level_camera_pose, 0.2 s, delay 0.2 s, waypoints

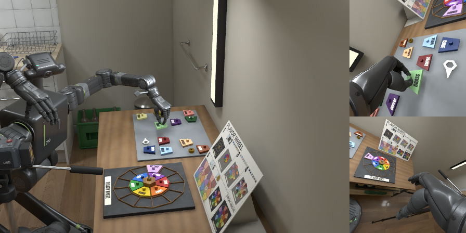R -483 603 1272, -1 100 1, 96 1 -28, 96, tips 15 -12 123, 21 106 124, 4 106 125, -13 107 122, -28 104 102. L -78 914 1858, 0 100 0, -80 0 60, 1, tips 15 -36 124, 16 -59 125, 6 -45 63, -10 -42 56, -22 -41 51. Base. Camera 997, -1 43 90, 100 1 0
R379651568499600501596501472096t500500500i500500500m500500500r500500500l500500500 L480728714500600500420500560001t500500500i500500500m500500500r500500500l500500500 B500500500

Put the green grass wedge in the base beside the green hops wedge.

R379651568500600500596500472096 L472728682500600499421500561000t501490497i501509497m500500501r500498499l500499499
